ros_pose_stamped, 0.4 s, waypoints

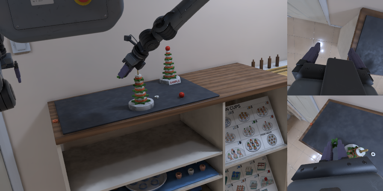R 343 -255 190, 56 43 -71, 60 -80 0, 19. L 512 227 210, 29 0 -96, 0 -100 0, 94. Base. Camera -824 73 513, 89 -31 -34, -36 -93 -10
right_pose: {position: {x: 0.3432, y: -0.2554, z: 0.1903}, orientation: {x: -0.876, y: -0.293, z: -0.362, w: 0.123}}
right_gripper: {position: 0.0191}
left_pose: {position: {x: 0.5116, y: 0.2269, z: 0.2101}, orientation: {x: 0.989, y: 0.001, z: 0.149, w: 0.001}}
left_gripper: {position: 0.0940}
base: {forward: 0.0000, left: 0.0000, turn_left: 0.000}

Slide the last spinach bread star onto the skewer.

right_pose: {position: {x: 0.3543, y: -0.3340, z: 0.2376}, orientation: {x: -0.892, y: -0.242, z: -0.367, w: 0.102}}
right_gripper: {position: 0.0151}
left_pose: {position: {x: 0.5115, y: 0.2271, z: 0.2101}, orientation: {x: 0.989, y: 0.001, z: 0.149, w: 0.001}}
base: {forward: -0.0001, left: -0.0002, turn_left: 0.000}
